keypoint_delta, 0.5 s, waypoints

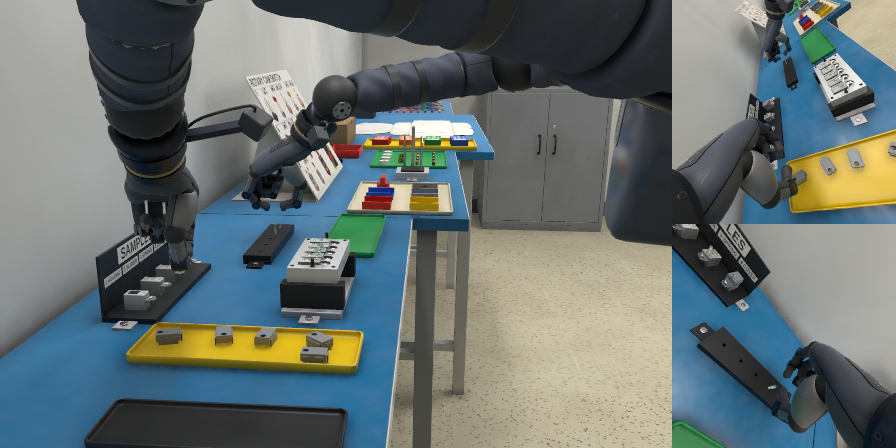R -106 276 1134, 1 97 24, -100 -1 6, 6, tips 17 32 106, 18 62 108, 7 44 74, -10 40 66, -21 39 60. L -173 241 730, 0 100 0, 13 0 -99, 10, tips 18 -29 107, 17 -65 108, 6 -44 74, -10 -41 66, -21 -39 59. Base. Camera 331, 0 26 97, 100 1 0

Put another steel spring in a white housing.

R496521511505499502496500502t500500500i500499500m500500500r500500499l500500500 L500500500500500495499500504t500500500i500500500m500499499r500500500l500500500 B500500500
